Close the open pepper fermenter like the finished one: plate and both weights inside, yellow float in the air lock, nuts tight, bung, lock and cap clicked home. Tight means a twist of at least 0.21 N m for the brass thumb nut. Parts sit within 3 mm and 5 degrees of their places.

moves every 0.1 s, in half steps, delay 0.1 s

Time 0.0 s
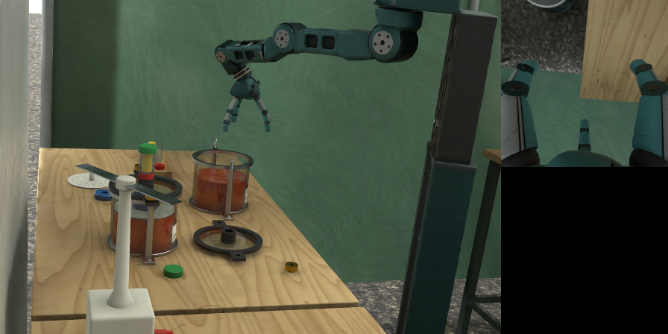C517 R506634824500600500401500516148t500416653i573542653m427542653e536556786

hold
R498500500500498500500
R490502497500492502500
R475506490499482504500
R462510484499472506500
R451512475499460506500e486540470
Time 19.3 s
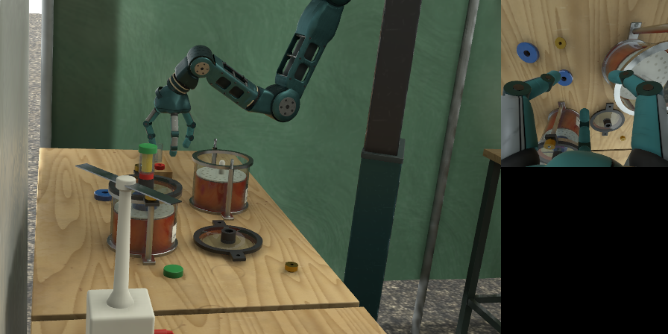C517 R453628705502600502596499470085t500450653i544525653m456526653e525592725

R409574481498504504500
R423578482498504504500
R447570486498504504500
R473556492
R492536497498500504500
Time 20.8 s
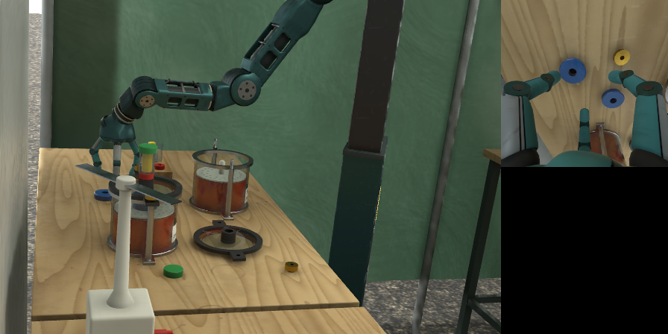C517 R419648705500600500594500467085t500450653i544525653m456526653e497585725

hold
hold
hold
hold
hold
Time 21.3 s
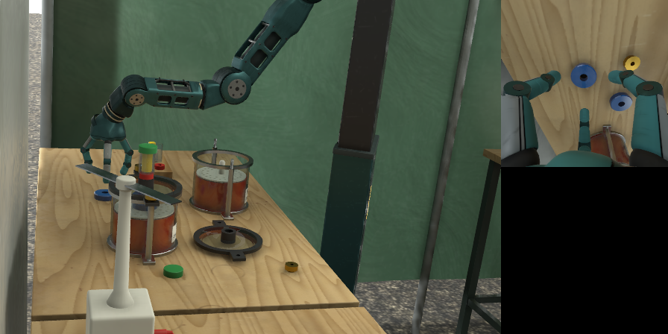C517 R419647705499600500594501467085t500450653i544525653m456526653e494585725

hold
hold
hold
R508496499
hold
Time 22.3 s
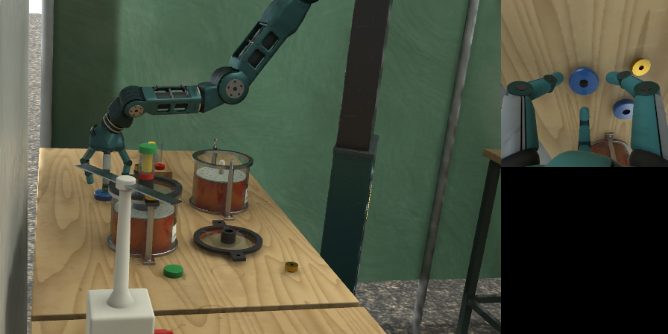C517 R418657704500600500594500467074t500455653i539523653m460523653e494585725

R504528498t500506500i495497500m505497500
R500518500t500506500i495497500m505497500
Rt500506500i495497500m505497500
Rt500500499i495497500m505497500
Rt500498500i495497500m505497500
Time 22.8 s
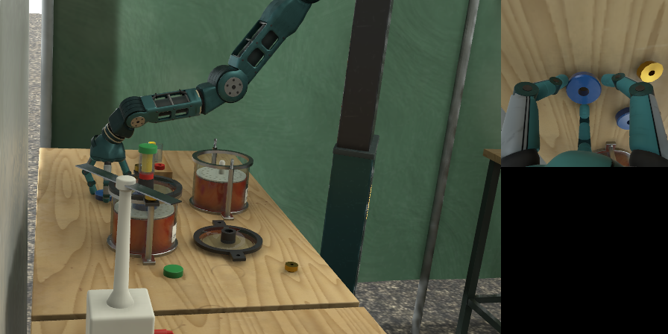C517 R418661704500600500594500467057t500462652i531518653m468519653e493584724

R502500500t500497500i495497500m505497500
Ri495497500m505497500
Rt500502499i498499499m502499499
Rt500510498i488493496m512493496
Rt500520494i477487489m523487489
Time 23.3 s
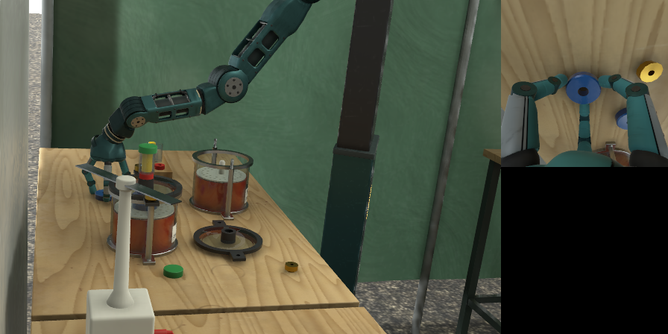C517 R418661704500600500594500467051t500464652i528516653m471517652e493584724

Rt500527490i466481481m533481481
R500492500i467481481m533481481
R500474500
R510456499
R532436498502498500500
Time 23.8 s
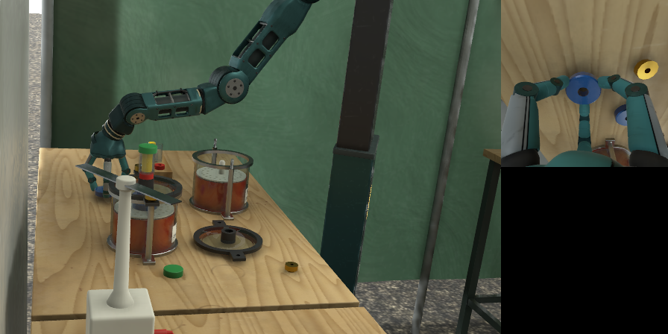C517 R419656704500600500594500467049t500465652i528516652m472516652e495585725

R559424494502494500500
R585422492500492500500
R601422494500490500500
R609426492500490498500
R611430492500488498500
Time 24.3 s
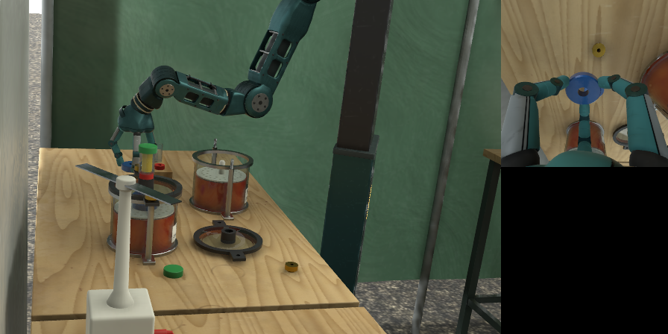C517 R442635702499600500597501474049t500465652i528516652m472516652e514595730

R613434495500488498500
R615436495500488498500
R617440495500488496500
R613448495502488496500
R599462496500490498500
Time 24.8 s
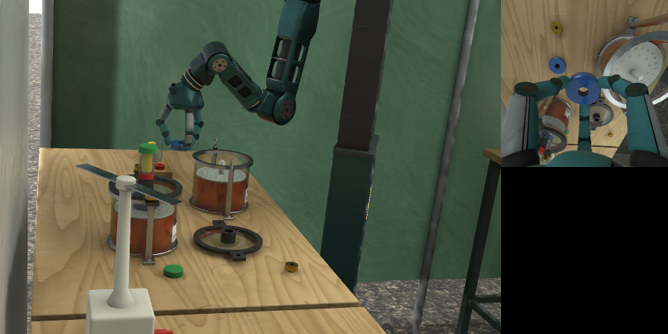C517 R473618701499600500599501485049t500465652i528516652m472516652e530599736

R576482498500492498500
R544508499500494498500
R518522499
hold
R500504498
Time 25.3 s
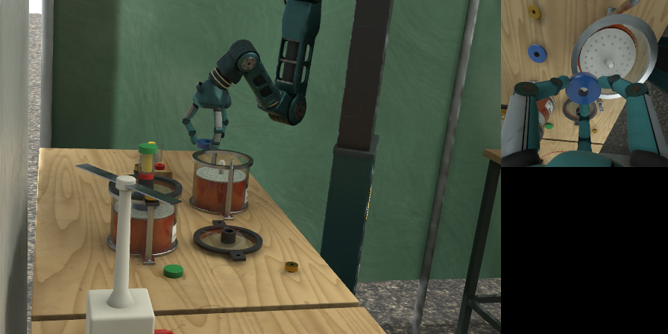C517 R484619700499600500599501490049t500465652i527516652m472516652e535599741

hold
Ri467482481m533482482
B497500497
Ri467482481m533483482 B486500485
B472501469
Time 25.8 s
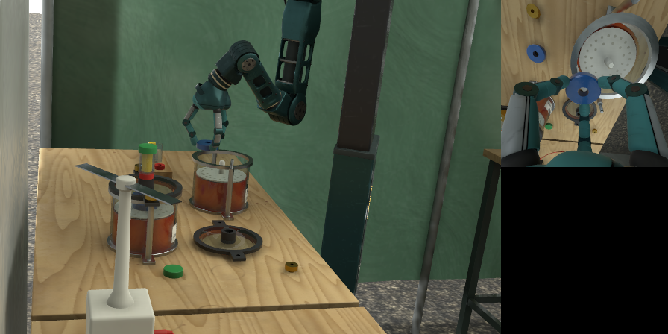C517 R485619701500600500599500488049t500465652i527516652m472516652e538599740

R508498500i467482481m533483482 B461502457
Ri467482481m533483482 B460502458
Ri467483481m533483482 B469501469
Ri467483481m533483482 B485500486
Ri467483481m533483482
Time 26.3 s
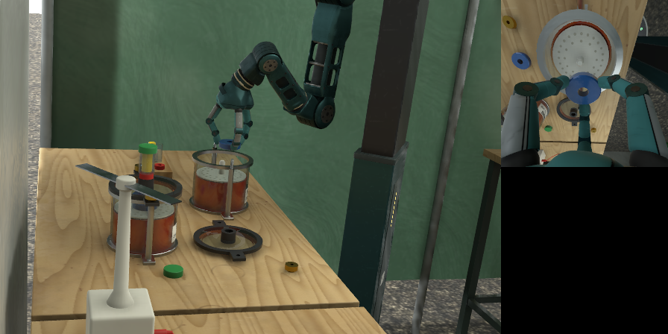C517 R500618705498600500597502476049t500465652i527516652m472516652e554599738

Ri467483481m533483482
R488502503i467483482m533483483
Ri467483482m533483483
Ri467483481m533483482
Ri467483481m533483482
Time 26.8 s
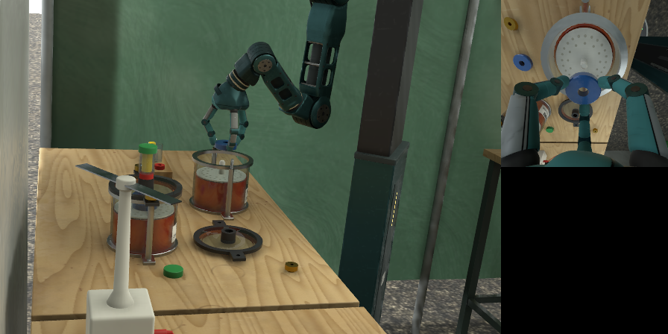C517 R497619705500600500597500476049t500465652i527516652m472516652e554599738

Rt500526490i467483482m533483483
R492502503i467483482m533483483
Ri467483481m533483482
Ri467483481m533483482
R499510512i467483481m533483482
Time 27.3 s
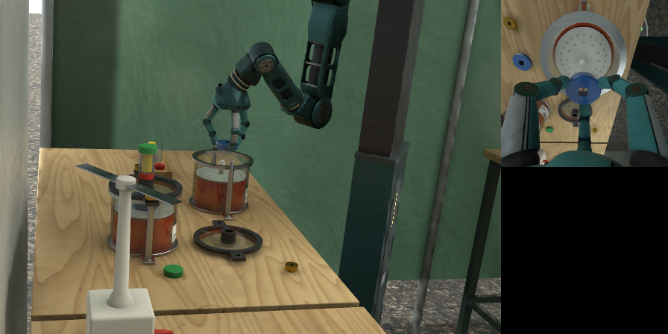C517 R497619705500600500597500476049t500465652i527516652m472516652e554599738

R490526525498500502500i467483482m533483483
R484532529i467483482m533483483
R486530525500500502500i467483481m533483482
R491528515500500502500i467483481m533483482
R496526506i467483482m533483483
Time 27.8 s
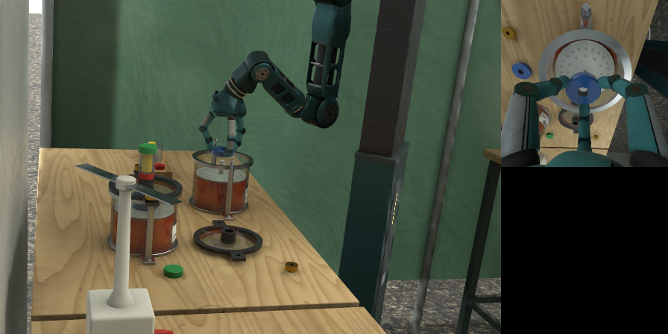C517 R494628711499600499597501476049t500465652i527516652m472516652e559599743

R500526502i467483482m533484483
R500528500i467483482m533484483
R500530502i467483481m533484482
R498528502i467484481m533484482
R498526500i467484482m533484483
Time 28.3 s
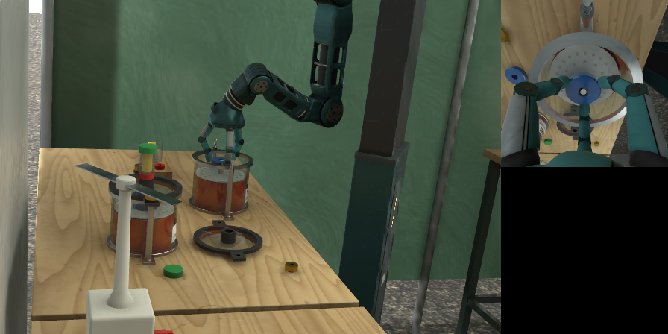C517 R494635712498600499597501476049t500465652i527516652m472516652e562599745

R500524500i467484482m533484483
R502518500t500526489i467484482m533484482
R502514500i467484482m533484482
Ri467484482m533484483
Ri466484482m533484483
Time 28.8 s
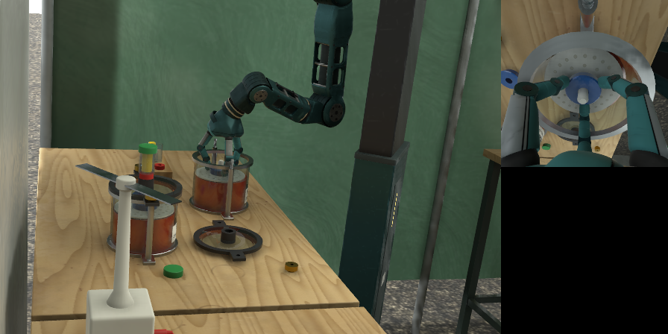C517 R494639712498600499597502476049t500465651i527516652m472516652e563599746

R500504500i467484482m533484483
Ri467484482m533484482
Rt500521492i472487487m528487487
Rt500508498i489495497m511495497
R500502500t500499500i500500501m500500501
Rt500499500i501500500m499500500
Rt500499500i501501500m499501500
Rt500499500i501501500m499501500
Rt500495500i505503500m495503500
Rt500488501i513507500m488507500
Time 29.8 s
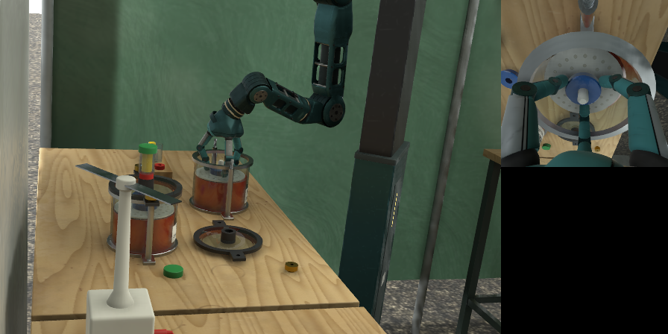C517 R494639712498600499597502476055t500462652i530517652m469518653e563599746

Rt500487501i518510500m487507500
Rt500493500i517510499m491505500
Ri513508499
Ri512507499
Rm496502500
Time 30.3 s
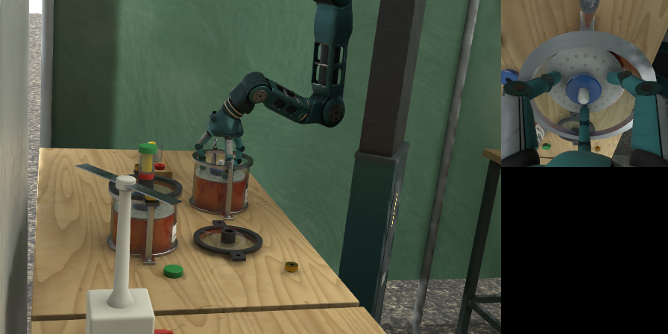C517 R494639711498600499597502476079t500451652i542524652m460523652e563599746

Rt500498500m495503499
Ri511507499
Rt500497500m494504499
R502498502t500497501i512507499m492504500
R502484502m492505500
R502466502t500496500m491505500
R500444500t500498500m492505500
R494430496t500501500
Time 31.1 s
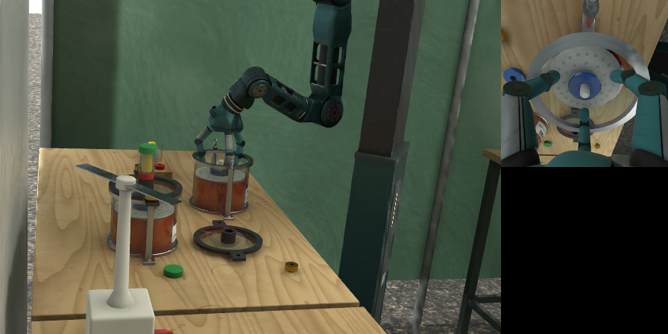C517 R493630711498600499597501476095t500448653i552530652m452527652e561599744

R467434486502500500500t500502500i499500501m499500500
R434452472i492496501m504498500
R405472462504500498500i491495501m505497500
R389488455
R387508453502500498500
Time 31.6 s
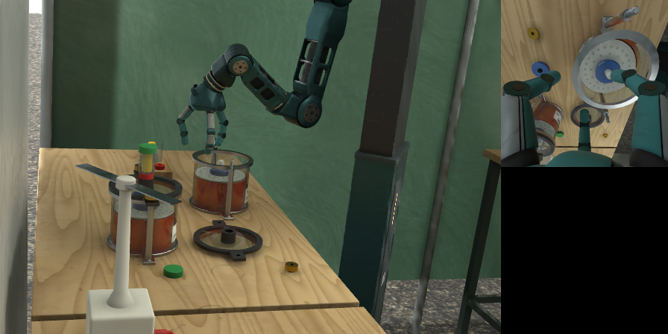C517 R474621704500600501597501476086t500449653i545526652m456526652e539597730

R393526455
R403548458
R415570461498500502500
R432584466496500502500
R446588473
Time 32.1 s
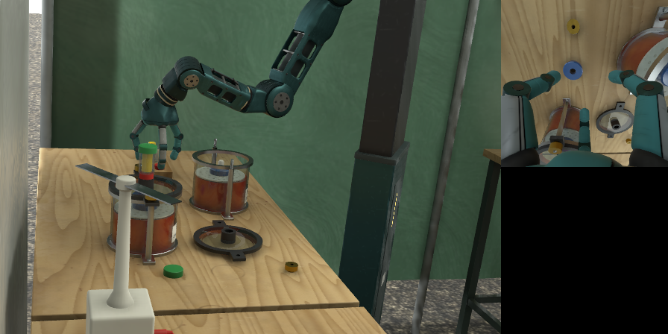C517 R449636693501600502597499476085t500449653i544526653m456525652e522589721

R467574484
R488552493
R498530498
R502510500498500502500
hold
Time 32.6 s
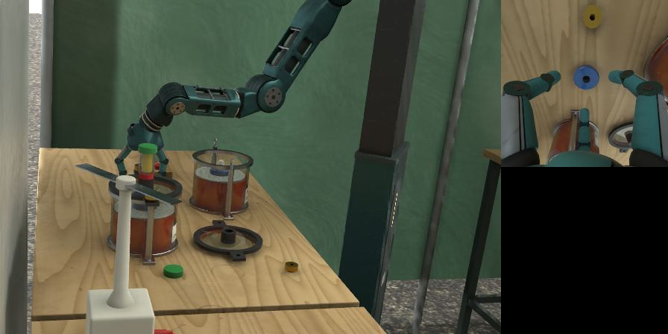C517 R444648691500600500597500476085t500449653i544526653m456525652e518587719

hold
R504528498t500502500i498499500m502499500
R508554495t500505500i496498500m504497500
R508556495i496498500
R504544496498500500500t500505500i496497500m504498500
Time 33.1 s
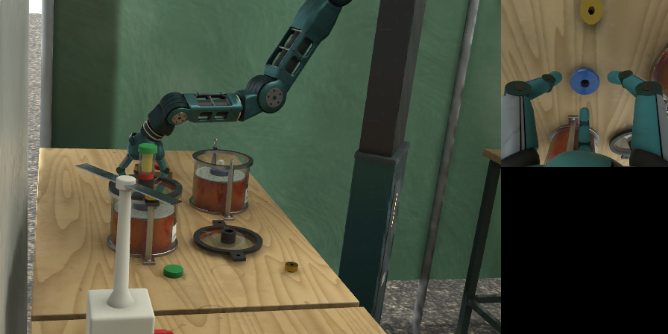C517 R445656690500600500597500476077t500453653i541524653m459524652e519587719

R502534498t500505500i496497500m504498500
R500524502t500505500i496497500m504498500
Rt500505500i496497500m504498500
R500502500t500505500i496497500m504497500
Rt500506500i496497500m504497500
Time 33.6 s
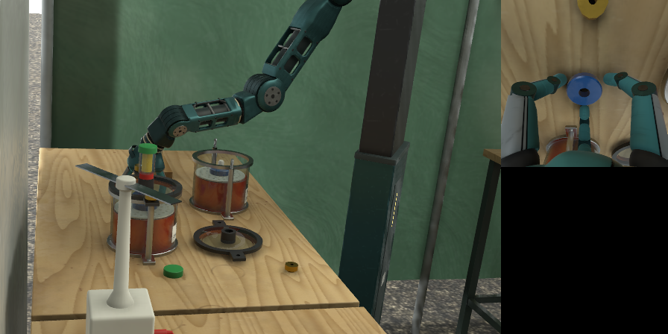C517 R446662690500600499597499476064t500461653i535520653m465520653e518586718

Rt500506500i495497500m504497500
Rt500506500m504497500
Rt500499500i495497500m504497500
Rt500501500i499499500m501500500
Rt500512496i487492495m513493495
Rt500523492i474485489m525485489
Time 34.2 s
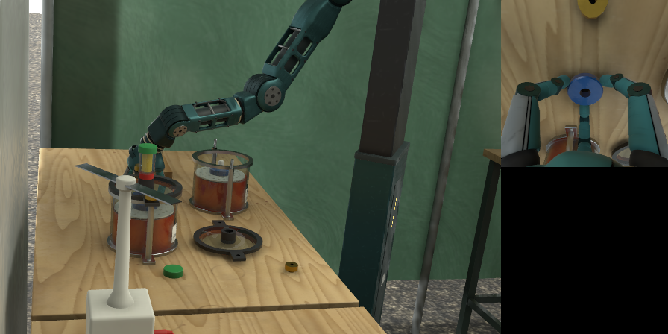C517 R446662690500600499597500476053t500467653i531518653m469518652e518586718

R500498500t500529487i466480481m534481481
R500482500i467481482m533481482
R502462502t500527488
R512434505
R524412506m532482483
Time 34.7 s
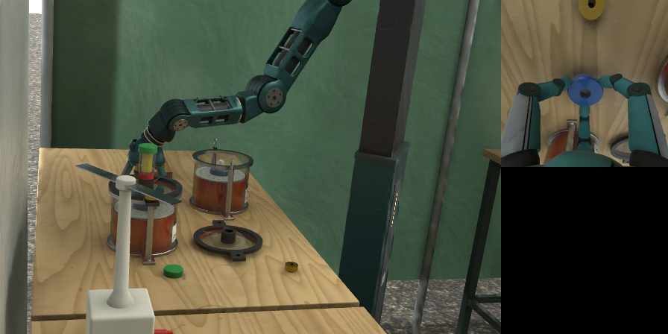C517 R447654690500600499597500476050t500468652i530517652m471517652e520588720

R539398510
R553396515502500500500
R565402518
R576412521
R588424526
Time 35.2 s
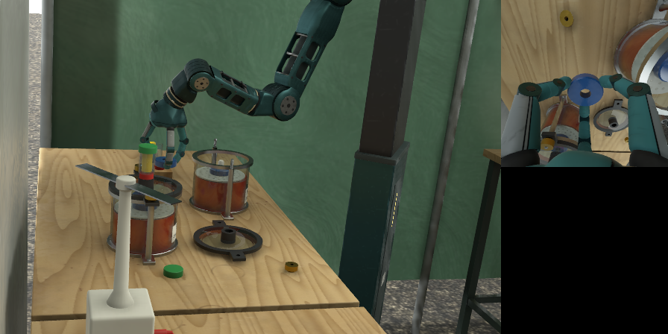C517 R462627694499600500597501476050t500468652i530517652m470517652e531594724

R596438532
R604454535
R607468537
R596484534
R580500529500500498500
